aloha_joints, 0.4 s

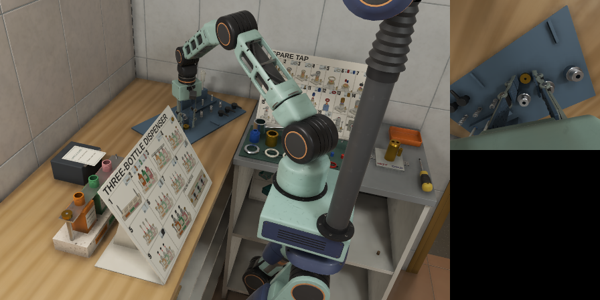R joints 32 54 -8 74 9 52 -5, 520 -365 882, 1 0 -100, 60 80 0, 36. Torso joints 391. Base. Camera -11 902 1722, 23 -79 -57, -95 -32 7
[0.556, 0.949, -0.143, 1.286, 0.149, 0.910, -0.092, 0.26, 0.391, 0.000, 0.000, 0.000]

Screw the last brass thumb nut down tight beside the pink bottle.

[0.556, 0.948, -0.144, 1.288, 0.149, 0.909, -0.092, 0.12, 0.391, 0.000, 0.000, 0.000]
